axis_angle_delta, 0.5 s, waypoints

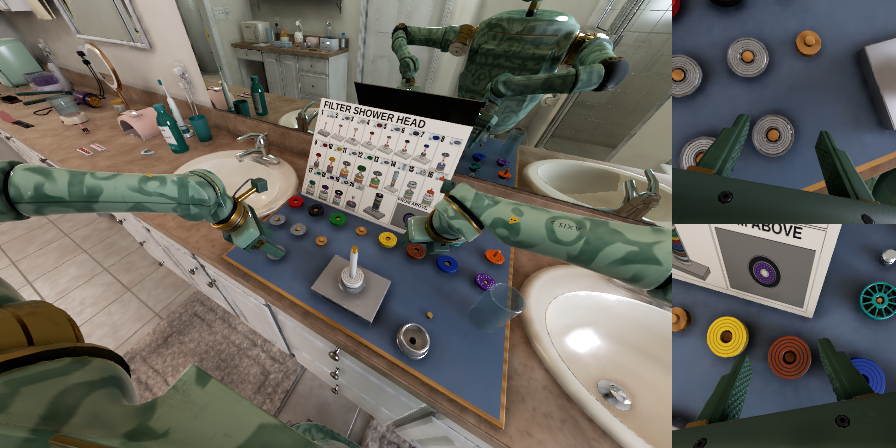R 571 -2 69, 43 19 -88, 40 -92 0, 64. L 420 321 68, 38 -29 -88, -59 -81 1, 64. Base. Camera 157 34 493, 64 29 -71, 42 -91 0

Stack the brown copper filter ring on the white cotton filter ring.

right position: 0.2 0.0 -3.2
left position: 0.0 0.0 0.0
base: 0.0 0.0 0.0
